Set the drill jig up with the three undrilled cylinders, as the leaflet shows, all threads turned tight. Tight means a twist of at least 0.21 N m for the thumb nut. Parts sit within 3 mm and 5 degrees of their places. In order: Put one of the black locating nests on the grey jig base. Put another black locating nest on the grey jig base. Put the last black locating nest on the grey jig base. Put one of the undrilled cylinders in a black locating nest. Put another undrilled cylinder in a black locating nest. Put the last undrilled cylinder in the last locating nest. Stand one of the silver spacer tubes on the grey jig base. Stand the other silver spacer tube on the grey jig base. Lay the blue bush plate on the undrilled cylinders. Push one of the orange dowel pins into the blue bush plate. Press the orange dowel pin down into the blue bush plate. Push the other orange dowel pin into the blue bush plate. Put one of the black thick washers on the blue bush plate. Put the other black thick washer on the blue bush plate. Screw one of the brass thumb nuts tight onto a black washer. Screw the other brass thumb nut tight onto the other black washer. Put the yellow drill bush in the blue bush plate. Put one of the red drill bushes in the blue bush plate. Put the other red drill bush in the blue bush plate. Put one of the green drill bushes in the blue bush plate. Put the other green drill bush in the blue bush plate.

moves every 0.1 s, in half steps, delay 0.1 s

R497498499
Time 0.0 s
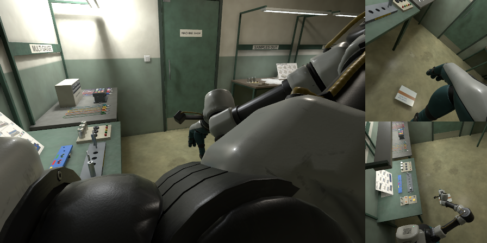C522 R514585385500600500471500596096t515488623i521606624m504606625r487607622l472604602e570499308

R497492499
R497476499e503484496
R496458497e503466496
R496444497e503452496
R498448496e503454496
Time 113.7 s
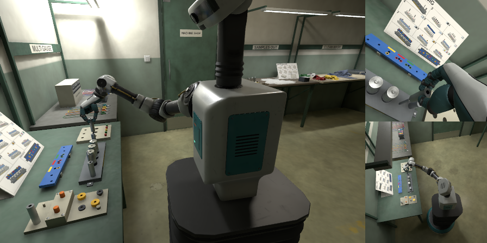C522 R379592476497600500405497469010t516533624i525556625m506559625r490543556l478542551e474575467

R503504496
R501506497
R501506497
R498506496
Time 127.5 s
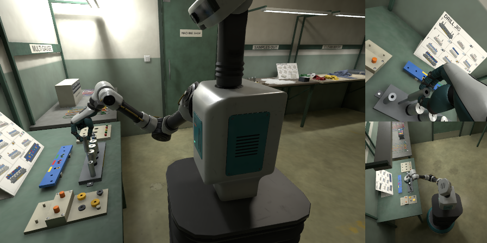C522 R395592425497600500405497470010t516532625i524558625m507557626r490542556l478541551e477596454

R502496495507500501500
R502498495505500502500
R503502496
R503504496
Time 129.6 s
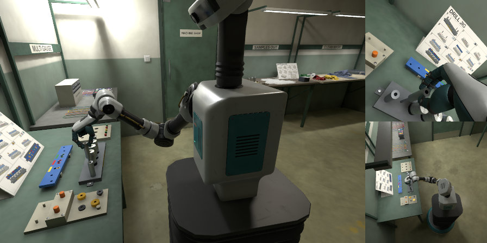C522 R395601425496600503405497469010t516532625i524558625m506557625r490542556l478541551e480602450

R503544496
R503546496
R501542497
R502536499
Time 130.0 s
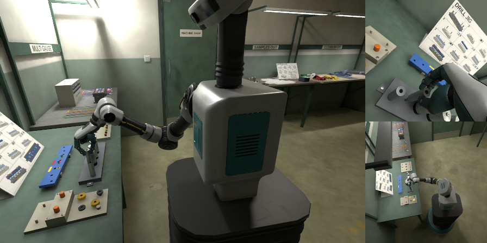C522 R395610425496600503405497469010t515532625i524558625m506557625r490542556l478541551e485605448

R501528497
R503520496
R503514496
hold
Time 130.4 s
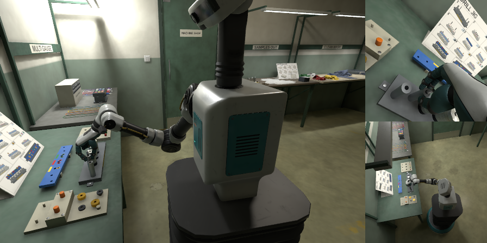C522 R395617425496600503405497469010t515532625i524558625m506557625r490542556l478541551e487608447

R501502497
hold
hold
hold
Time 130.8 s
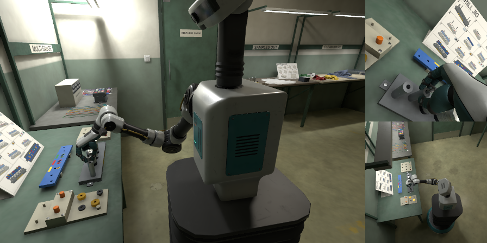C522 R395618425496600503405497469010t515533625i524558625m506558625r490542556l478541551e488608446

Rt501509498i499496499m500495498
Rt501500500i500499500m500499500
Rt500498500i500502500m500502500
Rt500496500i500504500m500504500
Rt500491499i501512499m500512499r500499502l500499502
Rt500480499i499523499m500525499r500497503l500499504
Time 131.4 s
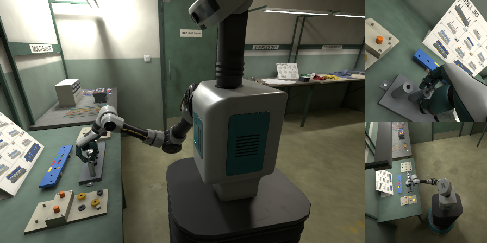C522 R395618425496600503405497469015t515530625i525560625m506560625r490542556l478541551e488608446

Rt500476500i499527500m500528500r500499506l500499503
R502496499m500518500r500499504l501499505
hold
Rr500500502l501499504
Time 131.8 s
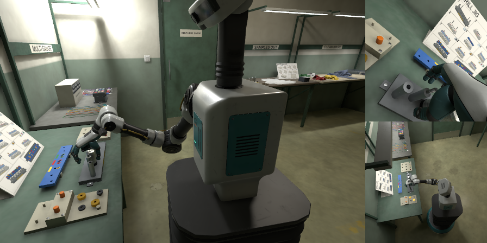C522 R395618425496600503405497469063t515508625i524586625m506587625r490540561l478540555e488608446

Rr500500502l500500502
Rr500500502
R501486497r500500502
R501468497r500500502
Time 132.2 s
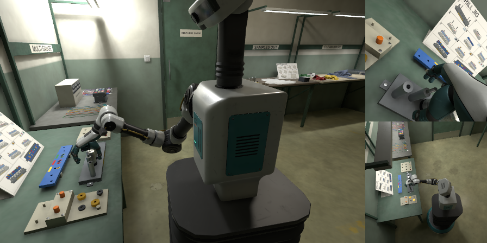C522 R395618425496600503405497469072t515503625i524590625m506590625r490540564l478539559e488608446

R502442499
R502418499
R484420503
R450442511499500498500
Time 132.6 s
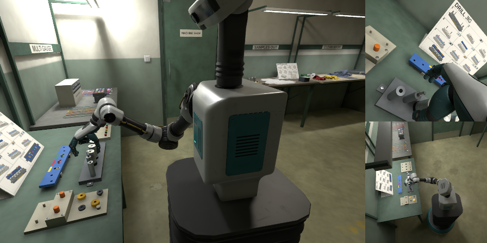C522 R395607425495600503405497469072t515503625i524590625m506590625r490540566l478539559e484605449

R418478520498500496500
R401512526
R401536526499500498500
R402544528499500498500
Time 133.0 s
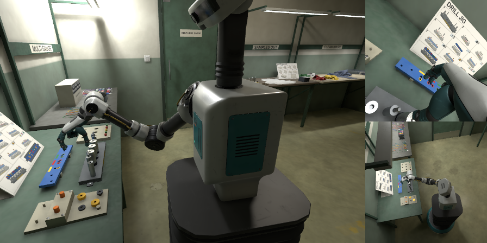C522 R379604429498600502405498469072t515503625i524590625m506590625r490540566l478539559e470600441

R407544528
R411544528500500500500
R416544523498500501500
R424540522
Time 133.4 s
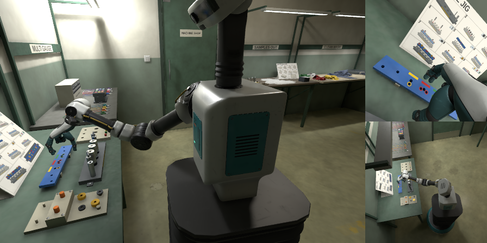C522 R360614435500600501405500469072t515503625i524590625m506590625r490540566l478539559e458594431

R435540518
R459540511501500502500
R483538506
R497526504
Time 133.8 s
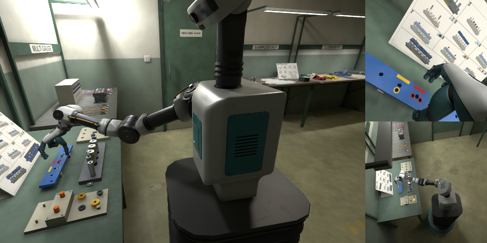C522 R349622438500600499405500469072t515503625i524590625m506590625r490540566l478539559e448582425

R503510501
hold
hold
hold
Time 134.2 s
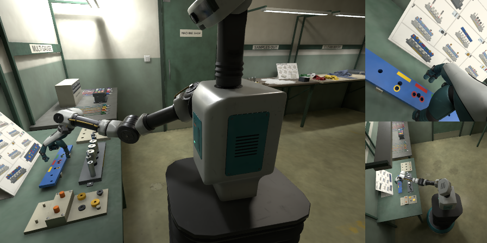C522 R348625438499600500405499469072t515503625i524590625m506590625r490540566l478539559e447582425

R503508496
R505518496
R505526497
R504524498500502500500
R504518498
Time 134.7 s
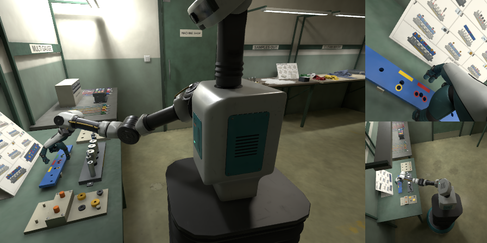C522 R348628438499600500405499469072t515503625i524590625m506590625r490540566l478539559e447582424

R504512498
R504504498
R504500498
hold
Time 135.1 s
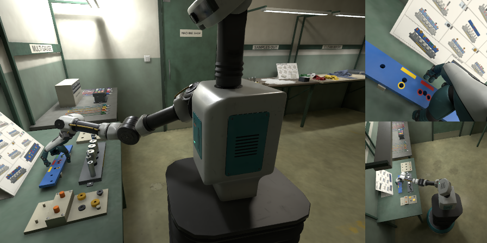C522 R348632438499600500405499470072t515503625i524590625m506590625r490540566l478539559e447583424

hold
hold
hold
R504494500
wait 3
Rt500504500i500495500m500495500
hold
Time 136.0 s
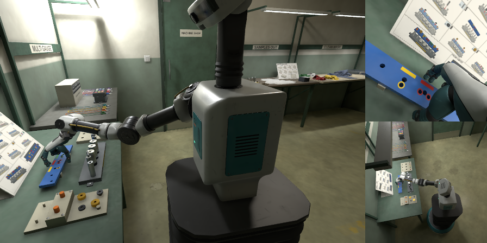C522 R349632438499600500405499470072t515503625i524590625m506590625r490540566l478539559e448583424

Ri500495500m500495500
Rt500504500i500495500m500495500
Ri500495500m500495500
Rt500504500i500495500m500495500
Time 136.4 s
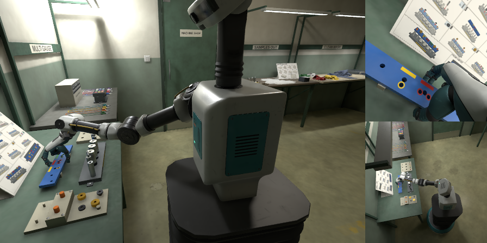C522 R349632438499600500405499470062t515507625i524584625m506584625r490540566l478539559e448583424

Rt500504500i500495500m500495500
Rt500504500i499500500m500501500
Rt500499500i500501500
Rt501513499i500493500m500493499r500500499l500500499
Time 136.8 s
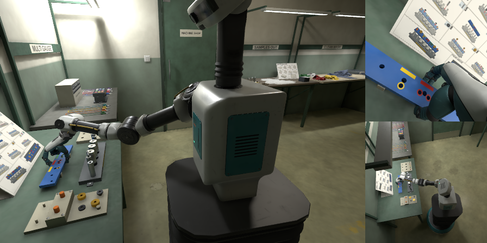C522 R348632438499600500405499470054t515511625i524580625m506580625r490540566l478539559e447583424

Rt502528495i499485498m500485497r500500497l501500497
R504496498t503538490i498480496m499481495
R504486498r500500497l501501497
R504468498t503539488i498479495m499480494r500500497
